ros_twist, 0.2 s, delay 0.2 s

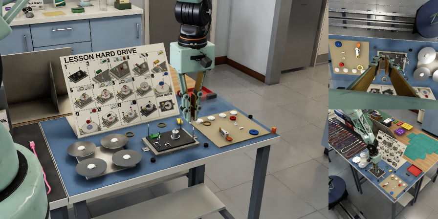R 770 101 123, 2 0 -100, -89 46 -2, 11. Base. Camera -110 -517 665, 69 57 -44, 64 -77 0

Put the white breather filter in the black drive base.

twist: {linear: {x: -0.147, y: 0.120, z: -0.016}, angular: {x: -0.01, y: 0.01, z: 0.14}}
gripper: {position: 0.000}
cmd_vel: {linear: {x: 0.000, y: 0.000}, angular: {z: 0.00}}
